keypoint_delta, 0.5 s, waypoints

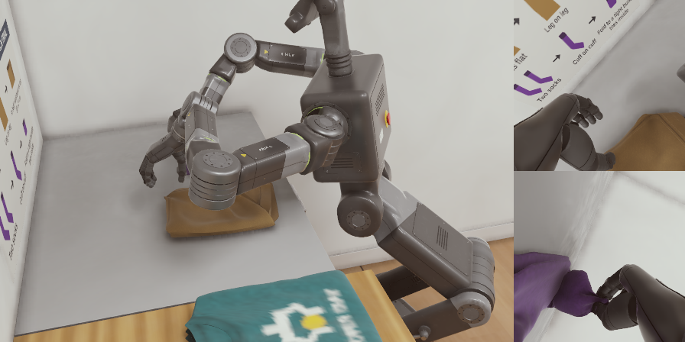R -244 859 1782, 44 27 86, -87 -10 48, 0, tips 15 45 121, 18 61 126, 3 60 126, -13 53 122, -28 55 109. L -271 814 1392, 0 100 0, 100 0 -3, 56, tips 15 -11 124, 21 -83 125, 4 -83 125, -13 -83 122, -28 -85 109. Base. Camera 1746, -3 50 87, 100 5 0

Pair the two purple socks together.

R502493480510518488481515504t501483503i504502499m501502499r500510500l500510500 L500500500505500500496499500t500500500i500501500m500500500r500500500l500500500 B500500500
